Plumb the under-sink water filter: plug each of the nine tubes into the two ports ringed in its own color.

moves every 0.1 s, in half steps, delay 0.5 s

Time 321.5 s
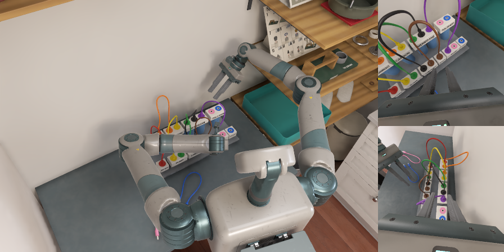C551 R534813551446580473454499589039e627754505 L527852500498587549600499505029e445789454

R574462371496508501500e616486431 L434492392440474484500
R577454377498508502500e607490427 L442492391440474482500
R582448386498506502500e603492421 L448490390440474480500
R580446402498506502500 L453490387442474478500
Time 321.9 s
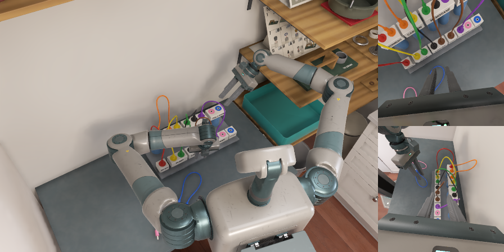C551 R545805529443578477461499592039e654748496 L515849482497599517598500519029e435786449

R575446423498504502500 L455488385445476476500
R558454447 L457488381447476477500
R541464467498500500500 L456486379453478476500
R523478481 L455488385464484481500e436508403
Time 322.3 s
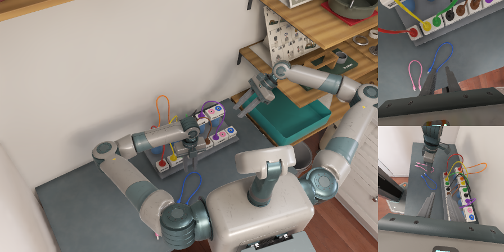C551 R559797507440578480467499594039e676745481 L504847463508598481594499535029e423788439

R509488491498500500500 L455490397478490487500
R503494494 L463492416
L474494440
L484496466
